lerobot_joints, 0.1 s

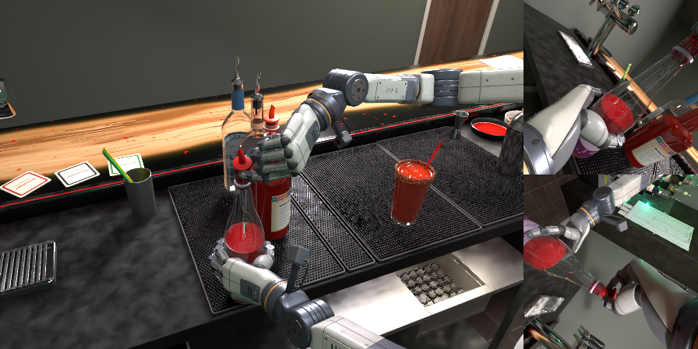R joints 70 18 -66 81 -101 37 80, 581 112 313, 86 39 -32, -47 86 -20, 6, tips 15 31 124, 16 60 125, 7 45 63, -10 43 56, -22 41 51. L joints 35 38 -60 70 -140 -11 -85, 588 105 126, 37 -90 -23, -92 -38 0, 69, tips 15 -7 124, 21 -91 126, 4 -90 126, -13 -92 122, -28 -90 109. Torso joints 867. Camera 332 622 682, 33 -76 -56, -92 -39 0
{"right_j1.pos": 70.4, "right_j2.pos": 18.0, "right_j3.pos": -66.1, "right_j4.pos": 81.4, "right_j5.pos": -100.8, "right_j6.pos": 36.6, "right_j7.pos": 80.5, "right_grip.pos": 6, "right_thumb_x.pos": 14.5, "right_thumb_y.pos": 31.4, "right_thumb_z.pos": 124.0, "right_index_x.pos": 15.7, "right_index_y.pos": 59.9, "right_index_z.pos": 125.2, "right_middle_x.pos": 6.8, "right_middle_y.pos": 44.8, "right_middle_z.pos": 63.0, "right_ring_x.pos": -9.8, "right_ring_y.pos": 43.0, "right_ring_z.pos": 56.1, "right_little_x.pos": -21.8, "right_little_y.pos": 41.3, "right_little_z.pos": 51.1, "left_j1.pos": 35.4, "left_j2.pos": 37.9, "left_j3.pos": -59.8, "left_j4.pos": 69.6, "left_j5.pos": -140.2, "left_j6.pos": -10.6, "left_j7.pos": -85.3, "left_grip.pos": 71, "left_thumb_x.pos": 15.2, "left_thumb_y.pos": -7.0, "left_thumb_z.pos": 124.4, "left_index_x.pos": 21.0, "left_index_y.pos": -90.8, "left_index_z.pos": 125.5, "left_middle_x.pos": 4.0, "left_middle_y.pos": -90.2, "left_middle_z.pos": 125.6, "left_ring_x.pos": -12.7, "left_ring_y.pos": -91.8, "left_ring_z.pos": 121.7, "left_little_x.pos": -27.7, "left_little_y.pos": -89.8, "left_little_z.pos": 109.0, "t1.pos": 866.6}

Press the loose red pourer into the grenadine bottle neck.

{"right_j1.pos": 70.4, "right_j2.pos": 17.2, "right_j3.pos": -64.3, "right_j4.pos": 78.4, "right_j5.pos": -95.2, "right_j6.pos": 38.7, "right_j7.pos": 78.7, "right_grip.pos": 0, "right_thumb_x.pos": 17.5, "right_thumb_y.pos": 47.7, "right_thumb_z.pos": 119.0, "right_index_x.pos": 18.0, "right_index_y.pos": 45.6, "right_index_z.pos": 120.2, "right_middle_x.pos": 6.8, "right_middle_y.pos": 44.8, "right_middle_z.pos": 63.2, "right_ring_x.pos": -10.2, "right_ring_y.pos": 43.6, "right_ring_z.pos": 56.1, "right_little_x.pos": -21.1, "right_little_y.pos": 40.5, "right_little_z.pos": 51.9, "left_j1.pos": 35.6, "left_j2.pos": 37.9, "left_j3.pos": -60.1, "left_j4.pos": 69.5, "left_j5.pos": -140.1, "left_j6.pos": -10.6, "left_j7.pos": -84.9, "left_grip.pos": 56, "left_thumb_x.pos": 15.1, "left_thumb_y.pos": -23.8, "left_thumb_z.pos": 123.4, "left_index_x.pos": 20.8, "left_index_y.pos": -89.7, "left_index_z.pos": 125.6, "left_middle_x.pos": 4.9, "left_middle_y.pos": -80.3, "left_middle_z.pos": 125.4, "left_ring_x.pos": -12.1, "left_ring_y.pos": -87.0, "left_ring_z.pos": 121.9, "left_little_x.pos": -27.7, "left_little_y.pos": -88.7, "left_little_z.pos": 109.3, "t1.pos": 866.5}
